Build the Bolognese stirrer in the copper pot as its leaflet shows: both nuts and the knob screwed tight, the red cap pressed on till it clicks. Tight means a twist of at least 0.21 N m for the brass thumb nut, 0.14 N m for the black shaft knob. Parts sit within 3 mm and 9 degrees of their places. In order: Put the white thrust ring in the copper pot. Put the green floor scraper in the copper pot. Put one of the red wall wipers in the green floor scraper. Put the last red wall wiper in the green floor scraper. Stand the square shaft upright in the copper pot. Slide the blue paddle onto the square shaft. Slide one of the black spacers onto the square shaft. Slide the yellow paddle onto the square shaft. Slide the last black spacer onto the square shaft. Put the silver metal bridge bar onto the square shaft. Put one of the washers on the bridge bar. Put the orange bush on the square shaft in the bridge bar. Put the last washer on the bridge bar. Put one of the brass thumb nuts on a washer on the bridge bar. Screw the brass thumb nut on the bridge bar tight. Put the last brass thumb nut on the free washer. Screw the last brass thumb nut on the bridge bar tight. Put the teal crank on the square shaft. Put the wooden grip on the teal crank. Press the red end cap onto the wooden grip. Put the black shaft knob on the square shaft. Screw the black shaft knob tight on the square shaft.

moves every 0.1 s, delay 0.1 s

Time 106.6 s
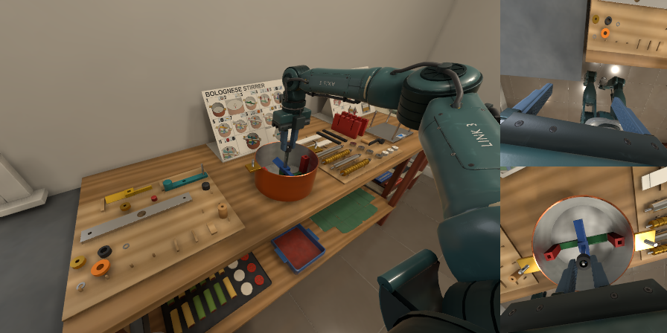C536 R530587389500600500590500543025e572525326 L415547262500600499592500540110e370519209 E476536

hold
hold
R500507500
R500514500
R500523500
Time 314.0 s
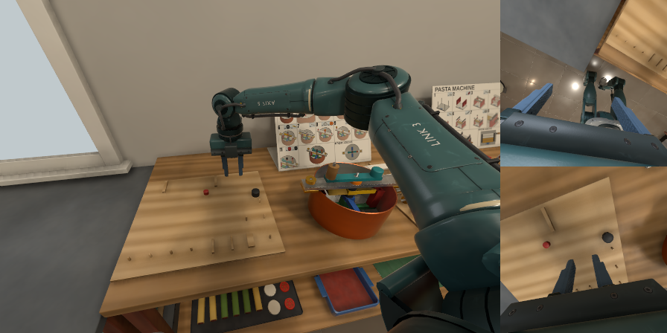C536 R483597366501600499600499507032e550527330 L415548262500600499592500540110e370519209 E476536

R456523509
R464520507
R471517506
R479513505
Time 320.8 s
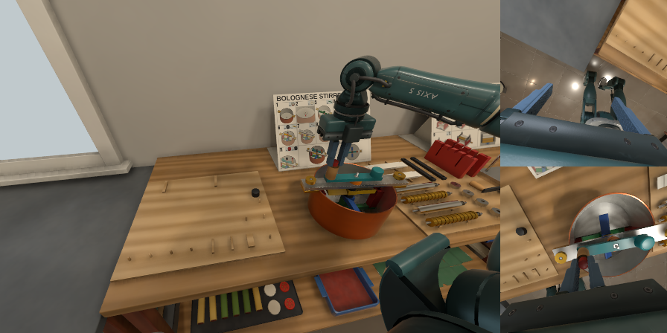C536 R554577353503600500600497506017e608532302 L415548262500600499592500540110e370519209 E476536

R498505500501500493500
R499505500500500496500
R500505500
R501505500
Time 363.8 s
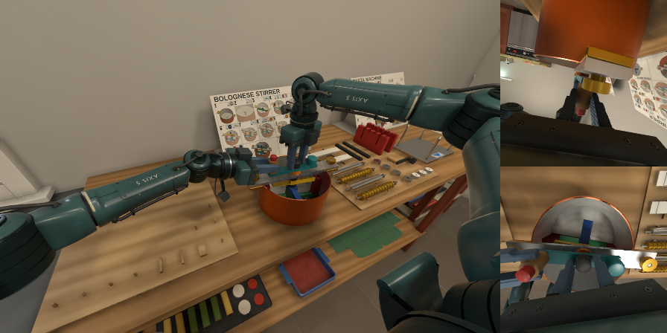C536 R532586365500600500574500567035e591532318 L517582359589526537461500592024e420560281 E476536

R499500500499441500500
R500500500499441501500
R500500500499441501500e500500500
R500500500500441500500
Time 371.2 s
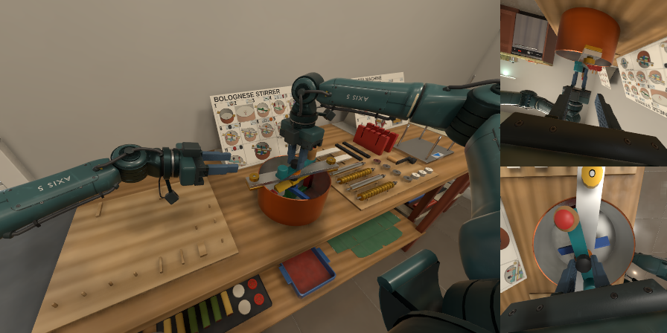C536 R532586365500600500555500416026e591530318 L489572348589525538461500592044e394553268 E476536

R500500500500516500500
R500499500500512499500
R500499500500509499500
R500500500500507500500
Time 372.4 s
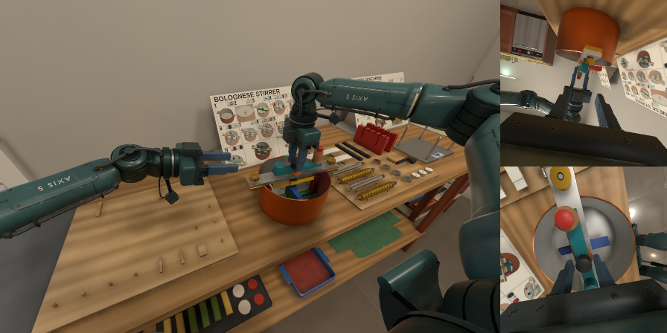C536 R532586365500600500529500404037e591530318 L489572348589525538461500592044e394553268 E476536

R500498500
R500492500
R500484500
R500475499e499489498
R500468499e498485497
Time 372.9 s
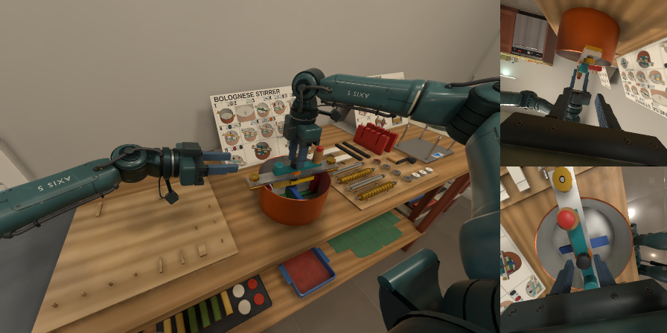C536 R532583365500600500529500404037e591529318 L489572348589525538461500592044e394553268 E476536

R500464500e496485498
R500464500e496489499
R500468500e495490500
R500473500
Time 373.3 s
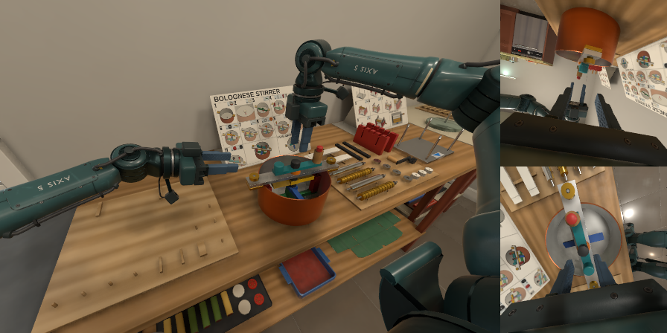C536 R532569365500600500529500404037e590523317 L489572348589525538461500592044e394553268 E476536

R500480500
R500486500
R500493500
hold
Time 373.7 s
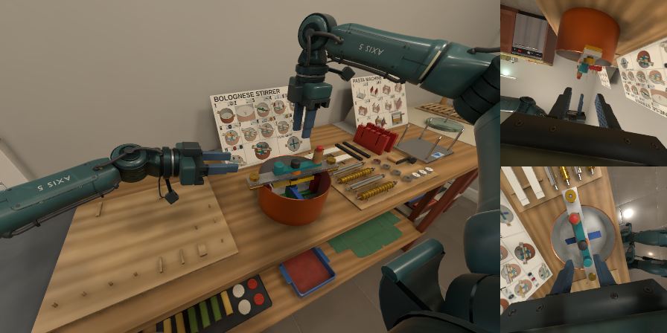C536 R532560365500600500529500404037e588520317 L489572348589525538461500592044e394553268 E476536

hold
hold
hold
hold
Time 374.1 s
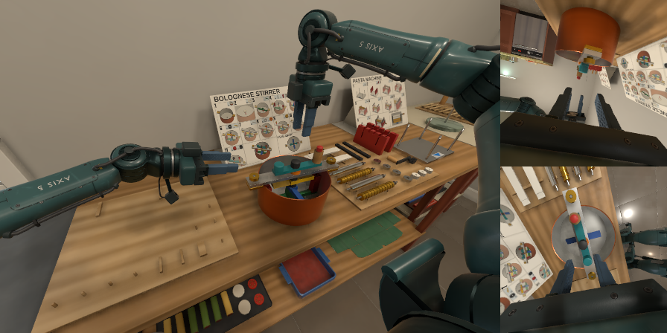C536 R532559365500600500529500404037e588520317 L489572348589525538461500592044e394553268 E476536

hold
hold
hold
hold
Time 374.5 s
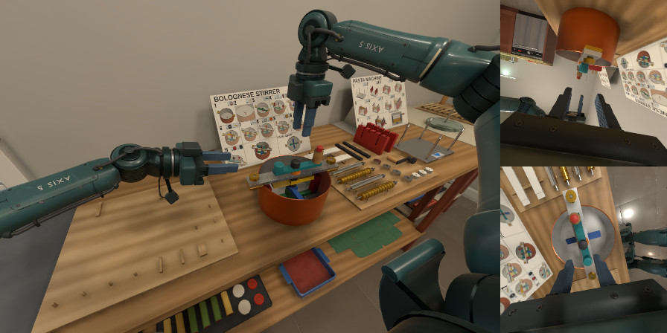C536 R532559365500600500529500404037e588520317 L489572348589525538461500592044e394553268 E476536

done
